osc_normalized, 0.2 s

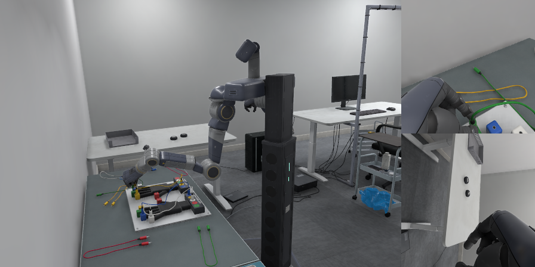R 320 -446 1075, 20 -61 -77, 95 31 0, 11, tips 16 29 124, 15 65 125, 7 43 74, -10 40 66, -21 39 60. L 421 533 844, 39 -32 -87, -64 -77 0, 0, tips 12 -35 125, 17 -56 127, 7 -45 64, -10 -43 57, -21 -41 52. Base. Camera -766 1322 1451, 64 -72 -25, -75 -66 -4

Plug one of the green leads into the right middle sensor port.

[0.000, 0.000, 0.000, 0.000, 0.000, 0.000, 0.78, 0.000, 0.000, 0.000, 0.000, 0.000, 0.000, 0.000, 0.000, 0.000, 0.000, 0.000, 0.000, 0.000, 0.000, 0.000, 0.003, 0.005, -0.016, -0.026, 0.045, 0.000, 1.00, 0.000, 0.000, 0.000, 0.000, 0.000, 0.000, 0.000, 0.000, 0.000, 0.000, 0.000, 0.000, 0.000, 0.000, 0.000, 0.000, 0.000, 0.000]
